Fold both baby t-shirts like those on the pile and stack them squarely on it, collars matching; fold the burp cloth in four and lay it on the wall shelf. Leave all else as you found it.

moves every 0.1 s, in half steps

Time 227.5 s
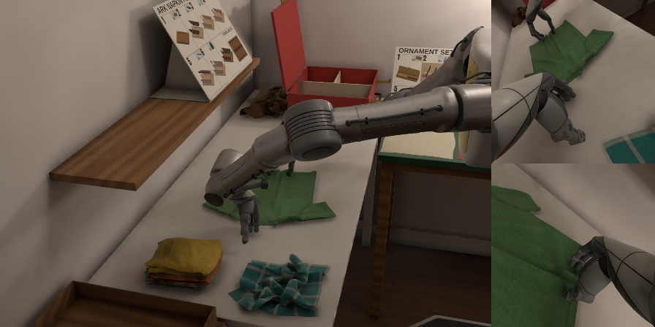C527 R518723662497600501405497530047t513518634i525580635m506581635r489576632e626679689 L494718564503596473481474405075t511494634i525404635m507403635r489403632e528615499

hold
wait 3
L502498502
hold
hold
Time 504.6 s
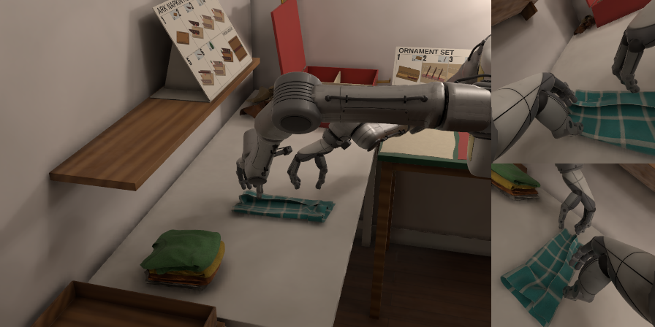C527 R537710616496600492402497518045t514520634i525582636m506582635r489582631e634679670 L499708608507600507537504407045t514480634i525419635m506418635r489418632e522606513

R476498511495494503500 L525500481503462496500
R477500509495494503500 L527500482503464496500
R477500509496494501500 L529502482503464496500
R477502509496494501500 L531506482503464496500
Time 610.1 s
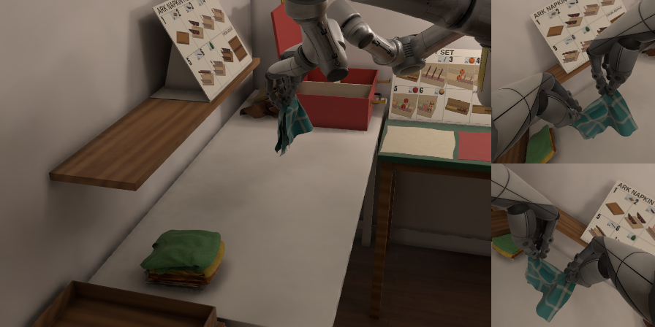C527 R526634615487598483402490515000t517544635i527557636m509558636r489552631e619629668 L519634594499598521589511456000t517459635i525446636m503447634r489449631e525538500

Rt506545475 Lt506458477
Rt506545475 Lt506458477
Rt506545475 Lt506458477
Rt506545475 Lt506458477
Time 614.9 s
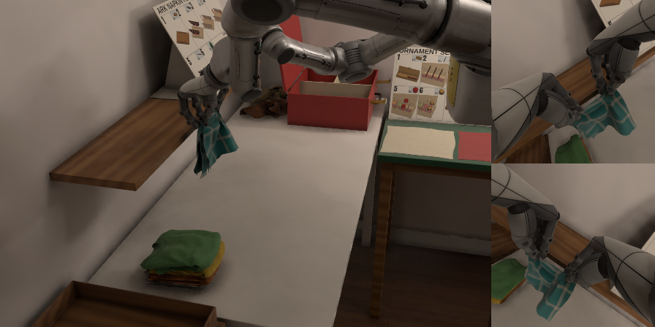C527 R472635590487598483402490514000t517544635i527557636m509558636r489552631e572623640 L465636569500598520589510456000t517459635i525446636m503447634r489449631e506541474

R456500514t506545475 L456500514501500504500t506458477e494518525
R456502514501500504500t506545475 L456502514501500504500t506458477e495520523
R455502516t506545475 L456502514t506458477e494522527
R455500516501500504500t506545475 L456502512502500502500t506458477e496518528
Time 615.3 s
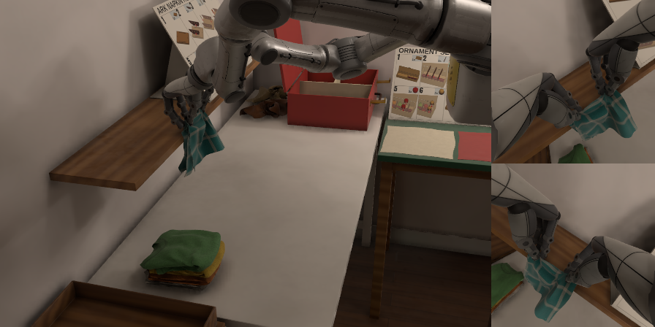C527 R462636593486598484402489514000t517544635i527557636m509558636r489552631e568620638 L455636572498598521589511456000t517459635i525446636m503447634r489449631e505543478

R455500516t506545475 L456500514501500504500t506458477e496522530
R456500514499500504500t506545475 L456500514t506458477e496524530
R456500514501500506500t506545475 L456500514503498505500t506458477e497520532
R456500514t506545475 L456500514t506458477e497524534
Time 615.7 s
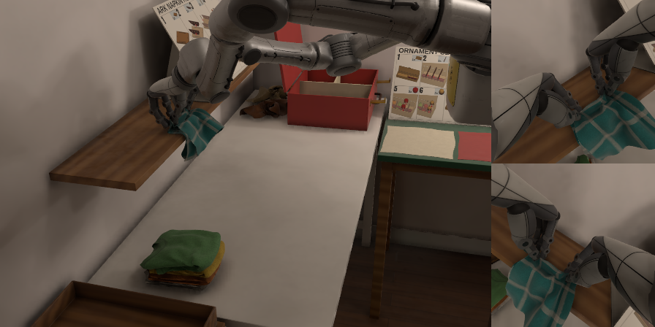C527 R452637596484597484402487514000t517544635i527557636m509558636r489552631e564616635 L445637575496597522589513456000t517459635i525446636m503447634r489449631e505546484

R457502516501502504500t506545475 L456500514501500504500t506458477e497528536
R457502516499500504500t506545475 L456502514501500504500t506458477e499528536
R456502514499500506500t506545475 L456504514501500504500t506458477e500528540
R455502516501500506500t506545475 L456504512501500504500t506458477e500532540
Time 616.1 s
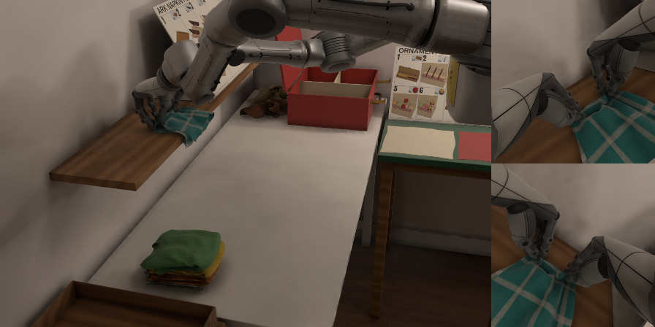C527 R442637599482597484402485514000t517544635i527557636m509558636r489552631e559612631 L435638578495597523589515456000t517459634i525446636m503447634r489449631e505550490

R455504516t506545475 L456504514501500504500t506458477e501534547
R456504514501500504500t506545475 L456504514501500504500t506458477
R458504514t506545475 L456504512501498504500t506458477
R466506511501502504500t506545475 L464506509501498504500t506458477
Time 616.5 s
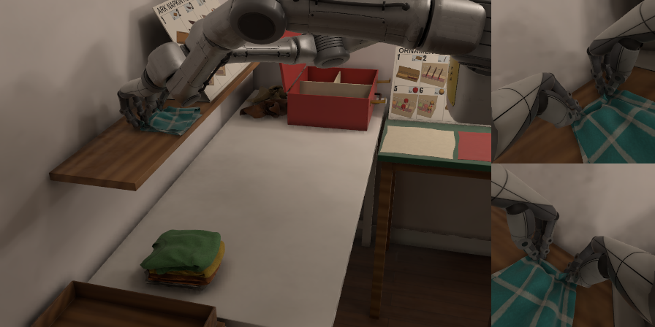C527 R432638603480597484402483514000t517544635i527557636m509558636r489552631e553607625 L425638581493597524588517456000t517458634i525446636m503446635r489449631e506554499

R475506508t506545475 L475504506501500504500t506458477
Rt506545475 L490504503t506458477
R498502502t506545475 L498504500t506458477
Rt506545475 Lt506458477
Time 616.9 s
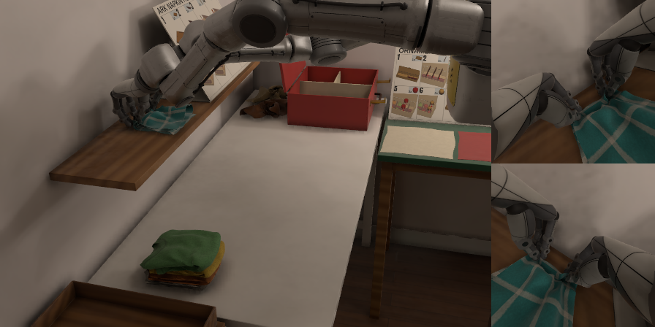C527 R428639604479597485403481515000t517544635i527557636m509559637r489552631e551604622 L422639583492597525588519456000t517458634i525446636m503446635r489449631e506557503

Rt506545475 Lt506458477
Rt506545475 Lt506458477
Rt506545475 Lt506458477
Rt506545475 Lt506458477
R502502500500498502500t505537481i493478490m497489494r500503500 Lt504465482i494519490m503508495r500496501
Rt501514493i497496497m497501497r500512501 L505502497502498502500t501487494i498502497m503496499r500492501
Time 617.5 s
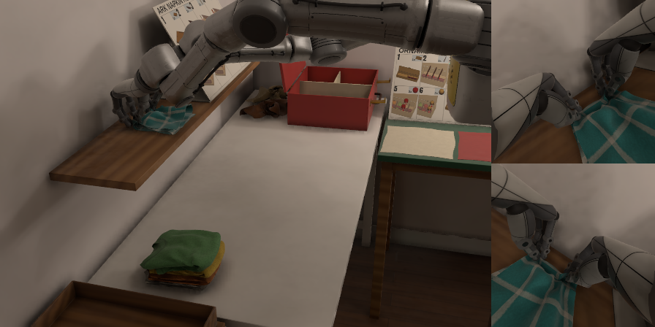C527 R428639604479596485403481514000t517544635i527557637m509559637r489552631e551605622 L421639583492597525588519456000t517458634i526446636m504446635r489448631e506557503

R502502500501500504500t498490498i499512499m498512499r500517501 L502502498501498504500t498508500i500486501m502484501r500481501
R502500498t497483499i500516499m498514499r500517500 L503500496501500504500t498515500i499484500m501483500r500486500
R504496499501500504500t497480500i499516499m499513500r500511499 Lt497519501i499483499m501485500r500491499
Rt498488500i499508499m499505500 L507496497502500502500t497515500i499491499m500494500r500493499
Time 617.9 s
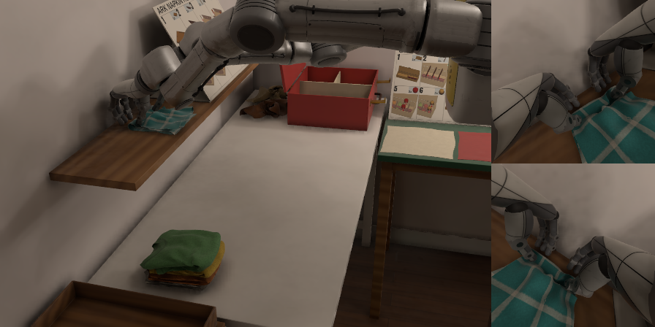C527 R427639604476596485403478514025t515531634i526572635m507573635r489572632e552606623 L421639583489596525588521457024t516468633i525429636m507427635r489431631e505559500

R506496499499500504500t499494500i499501500 L507498497501500504500t498511501i499497500
R504498499499500504500m500499500 L507498497501500504500m500501500
R502498498 L505500497502500502500i500501500m500501500
R500498498502500502500 L504502499502500502500
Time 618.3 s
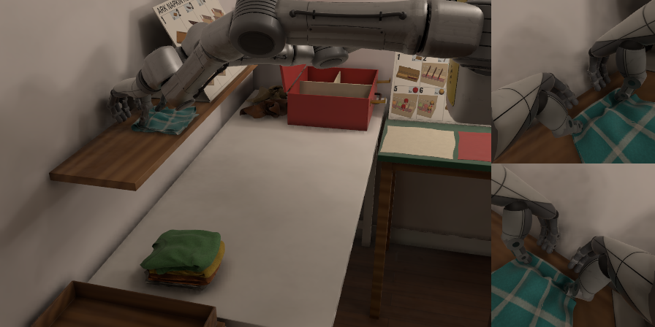C527 R428638604474596485404476514031t515526633i525573635m506574635r489574631e553607624 L421638583487596526587524457034t514476634i524426635m507426635r489426631e505561497

R502496498501500504500t500499501 L502500498502500502500t500502500
Rt500500501 L502500498502500502500t500501500
R502498500500500502500t500501501 L502500498502500502500t500499500
R502498500500500502500 L505500497502500502500
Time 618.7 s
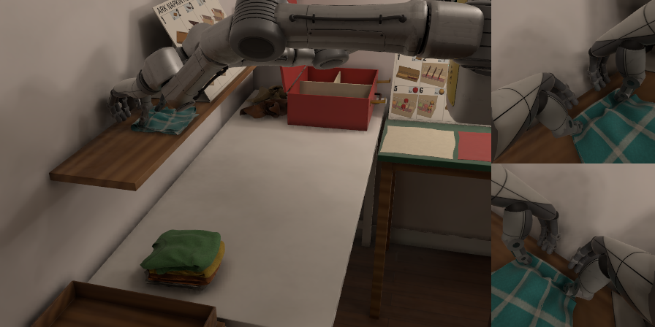C527 R427638604473595486404475514031t514526634i525573635m506574635r489574631e553607624 L421638583486595527587525457034t514477634i525426635m506426635r489426631e504562496

Rt500501500 Lt500497500
Rt500501500
Rt500502500 Lt500497500
hold
hold
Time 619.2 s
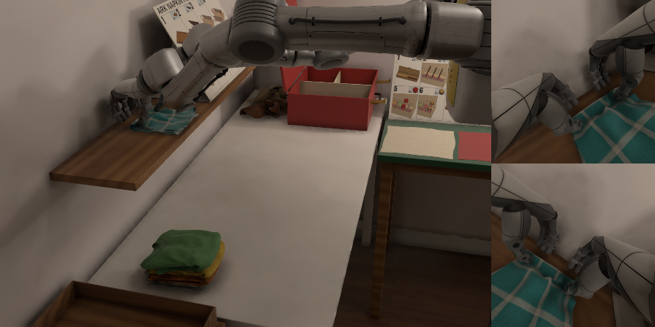C527 R427638604472595486404474514029t515528635i525573635m506574635r489574631e553608624 L421638583485595528587526457030t515472634i525426635m506426635r489426631e504563495

R504500499 Lt500499500
hold
Rt500500499 Lt500499501
R504498499
hold
R504496499 L502498498
R504490499 L504492499
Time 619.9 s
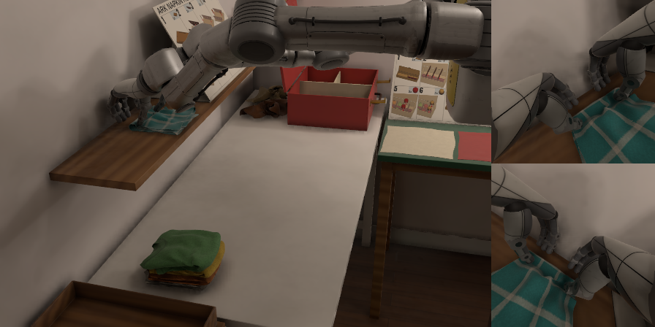C527 R428638604472595486404474514029t515528634i525573635m506574635r489574631e553608624 L421638583486595528587526457029t515471635i525426635m506426635r489426631e504563495

R504482499 L504484499500500502500
R504472499500500502500 L504474499t500500499
R504466499 L506468499502500502500
R504464499501500504500 L507464497502500502500
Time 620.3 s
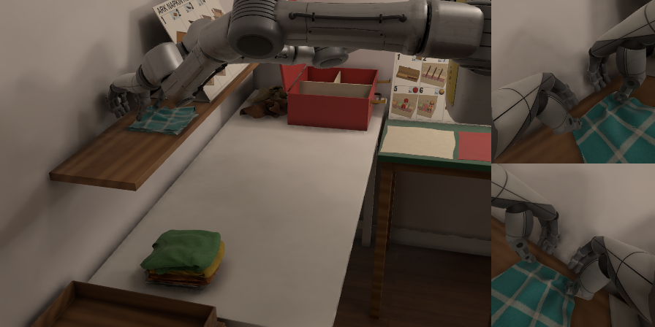C527 R428634604471595485405473514029t515528634i525573635m506574635r489574631e553607625 L421634583484595528586527457029t515471634i525426635m506426635r489426631e504560494

R506464499 L507464495502500502500t500501500
R508464499 L508466497502500502500
R508466499500500502500 L508468497
R508472497 L508474497500500502500
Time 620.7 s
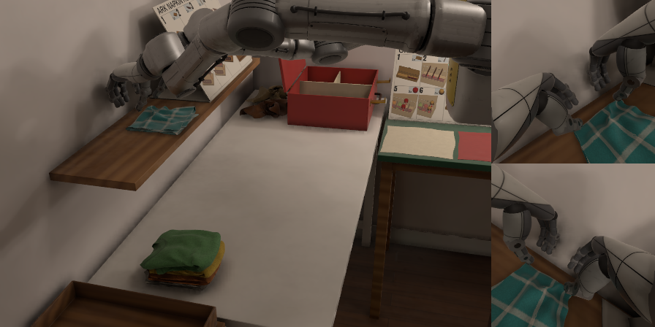C527 R428627604470594486405472514029t515528634i525573635m506574635r489574631e553605627 L421627583483594529586529458029t515472634i525426635m506426635r489426631e504555491

R508482497 L508482497
L508492497
hold
hold
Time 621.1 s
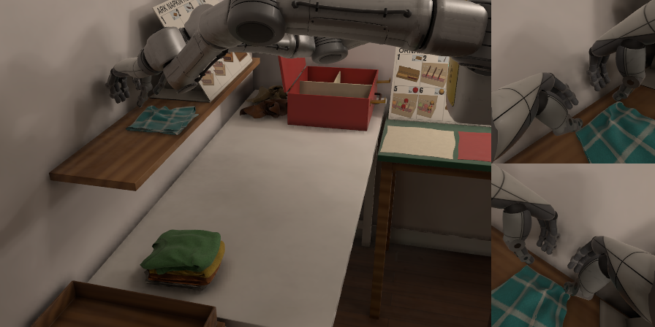C527 R429625604469594486405471514029t515528634i525573635m506574635r489574631e553605627 L422625582482594529586529458029t515472634i525426635m506426635r489426631e504553491

hold
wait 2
L506498499
L507498497
hold
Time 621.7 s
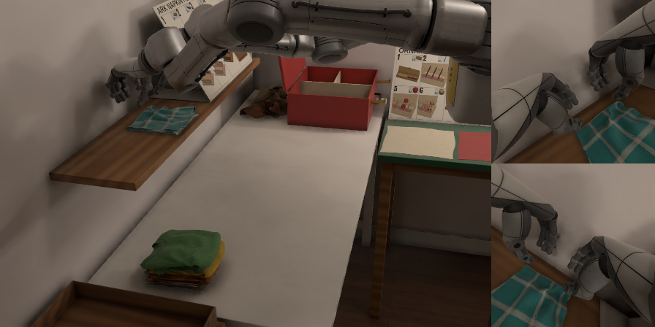C527 R429625604469594486405471514029t515528634i525573635m506574635r489574631e553605627 L422624582482594529586529457029t515472634i525426635m506426635r489426631e504553490

hold
hold
R514492498t499497500i500503500m500503500r500504500 L513494494t500503500i500497500m500497500r500497500
R527486496502498502500t499493500i500507500m500507500r500507500e510502518 L524488487500502502500t499506500i500494500m500494500r500494500
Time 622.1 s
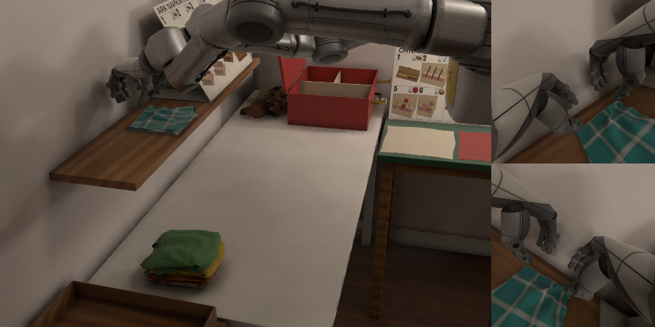C527 R430624604469594486405471514032t515527634i525575635m506575635r489576631e554605628 L423624582482594529586529457033t515473634i525425635m506425635r489424631e504553489

R543480494t498490500i500510500m500509500r500510500 L538482477t499509500i500491500m500491500r500491500
R552476491504496501500t498489500i500511500m500510500r500510500 L548480473498504502500t498510500i500490500m500490500r500490500
R558478492504496501500t498489500i500511500m500511500r500511500 L553476469498504502500t498511500i500489500m500489500r500489500
R558478492504496501500t498489500i500510500m500511500r500511500 L551478469498504502500t498511500i500489500m500489500r500489500
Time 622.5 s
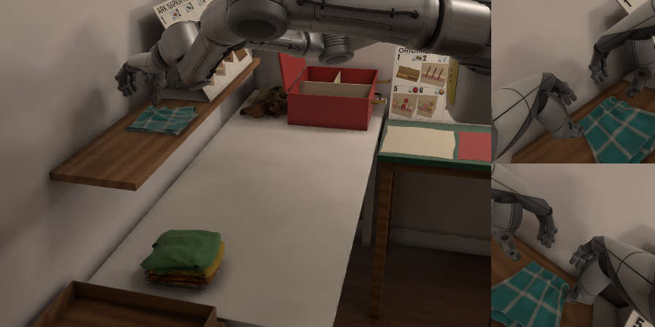C527 R440620602468594488406469511060t512513634i525589636m506589635r489589631e559608635 L432620576481594528584531455058t513486634i525412635m506412635r489411631e504548479

R559484494t498490500i500510500m500511500r500511500 L551484469498504502500t498511499i500489500m500489500r500489500
R559486494502496498500t498490500i500511500m500511500r500510500 L551488467496504501500t498511499i500490500m500489500r500489500
R559488496504496499500t498489500i500511500m500511500r500510500 L552490465496504501500t498511500i500490500m500489500r500490500
R561488497504496501500t498489500i500511500m500511500r500510500 L552490465498504502500t498511500i500490500m500490500r500490500e507484467
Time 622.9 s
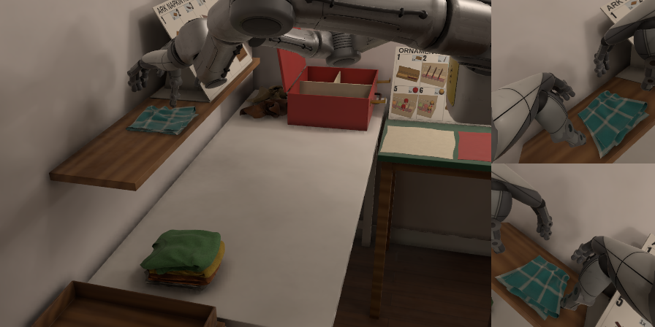C527 R452617602468594490406468508088t510499634i525603636m506603635r489603631e565612641 L442617569479594527582532453087t510500634i525398635m507397635r488397631e506545468

R561490499504496501500t498490499i500510499m500510500r500510500 L552492465498504502500t498510500i500489500m500490500r500490500
R563492501504496499500t499493499i500506500m500508500r500508500 L552492465496502501500t499508499i500495500m500492500r500492500
R561490501504496499500i500504499e528502530 L550492463496502501500i500496499r500495500
R562492503504498501500 L548494462496502501500
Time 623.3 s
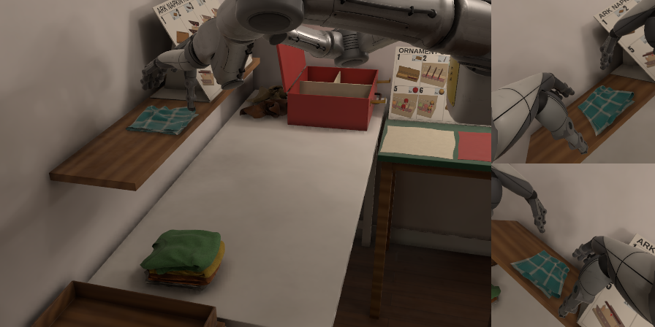C527 R464616602467594492406467505104t509490633i525612635m506613635r489613632e572615647 L452615562477594525581533451104t509510633i525392636m507388635r488387631e508541459

R560492503504498501500i500501500 L548494462495504503500m500499500
R562494505504498499500 L548496462495504503500
R562494507504496499500 L548496462495502503500e512488469
R562494507506498499500 L546496462496502501500e514484472
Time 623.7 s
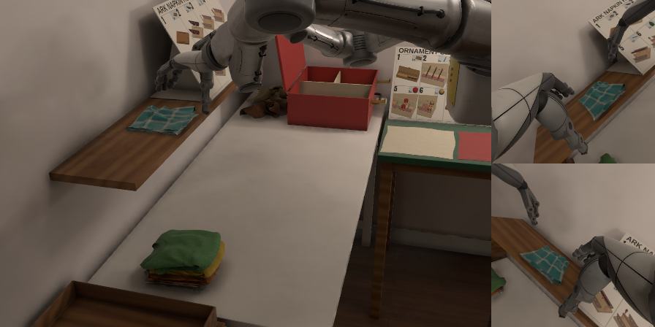C527 R477615603466594495406466503104t509490633i525613635m506613635r489613632e579616653 L461614554475594523579534449104t509510633i525392636m507387635r488387631e511539451

R561494509506498501500 L546496462496502501500
R561496509506498501500 L546496460495502503500
R559496511504498499500 L546498460495502503500
R557498510504498499500 L544498462495502503500
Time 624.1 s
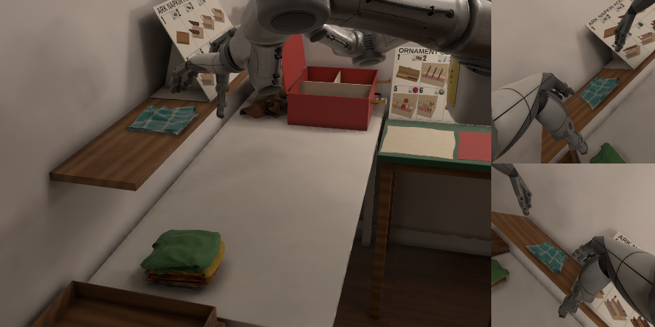C527 R489614605466594498406466501104t509490633i525613635m506613635r489613632e587618658 L470614546473594521577535447104t509510633i525392636m507387635r488387631e514538443

R547498509504498499500 L535498469
R537500507 L525498477498502502500e508492487
R520498505502500500500 L514500488e503494496
L507500497498500500500
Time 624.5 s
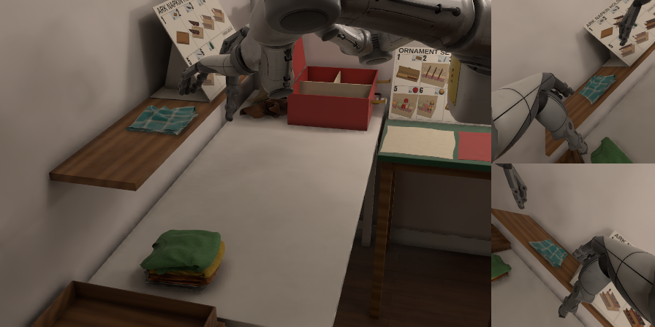C527 R495614607465594500406465499104t509490633i525613635m506613635r489613632e592618661 L475614542472594520576535446104t509510633i525392636m507387635r488387631e517537438

hold
hold
hold
R504498499
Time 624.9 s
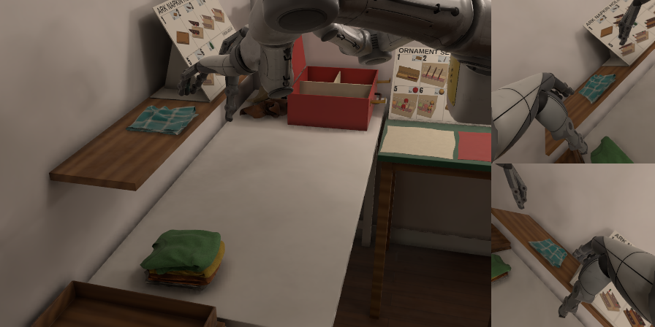C527 R494614607465594500406465499104t509490633i525613635m506613635r489613632e592618661 L475614542472594520577534446104t509510633i525392636m507387635r488387631e517536439

hold
hold
hold
hold
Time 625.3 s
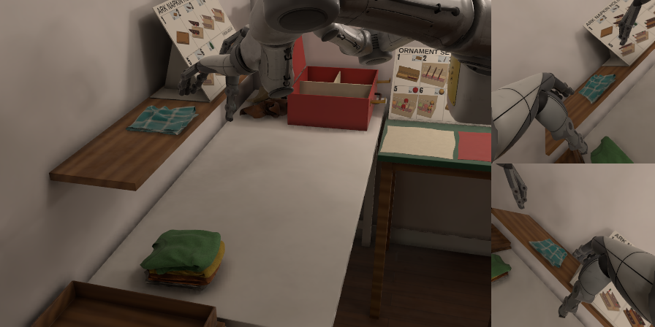C527 R495614607465594500406465499104t509490633i525613635m506613635r489613632e592618661 L475614542472594520577534446104t509510633i525392636m507387635r488387631e517536439

hold
hold
hold
hold
